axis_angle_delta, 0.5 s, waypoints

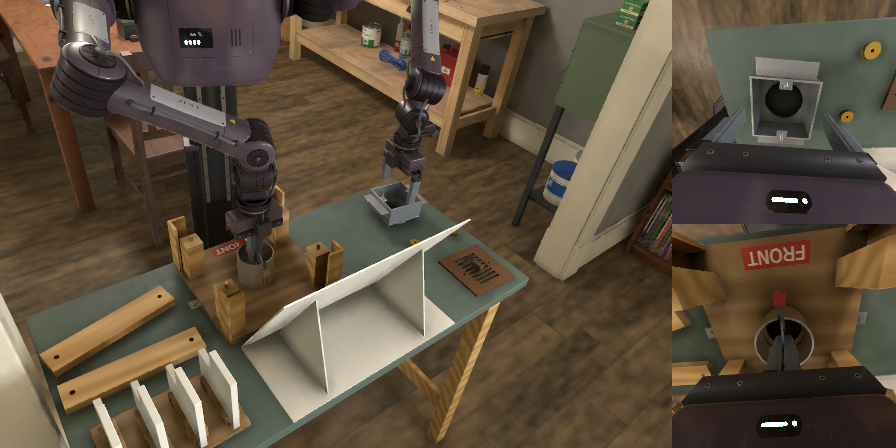R 355 45 81, 0 0 -100, -33 94 0, 1. L 183 452 92, 0 0 -100, 98 21 0, 110. Base. Camera 1190 -80 846, -73 27 -62, 28 96 8

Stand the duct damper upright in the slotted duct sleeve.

right position: 0.0 0.0 0.0; rotation: 0.09 -0.05 0.99 0.5; gripper: 0.0
left position: -0.2 0.1 -3.6; rotation: -0.14 -0.34 -0.93 0.4
base: 0.0 0.0 0.0
